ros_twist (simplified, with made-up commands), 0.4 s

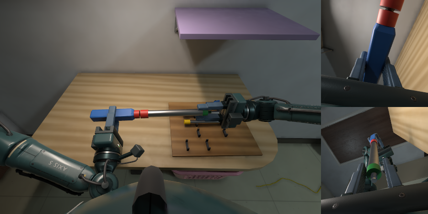R 416 -147 181, 2 100 -2, -10 -2 -99, 34. L 429 127 179, 99 1 17, 17 -2 -99, 29. Base. Head -3 46. Camera 110 -4 527, 70 -4 -72, -5 -100 0

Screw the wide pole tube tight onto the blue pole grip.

right_twist: {linear: {x: 0.000, y: -0.001, z: 0.000}, angular: {x: -0.05, y: -2.16, z: 0.04}}
right_gripper: {position: 0.034}
left_twist: {linear: {x: 0.000, y: 0.000, z: 0.000}, angular: {x: 0.00, y: 0.00, z: 0.00}}
left_gripper: {position: 0.000}
cmd_vel: {linear: {x: 0.000, y: 0.000}, angular: {z: 0.000}}
head: {pan: 0.00, tilt: 0.00}
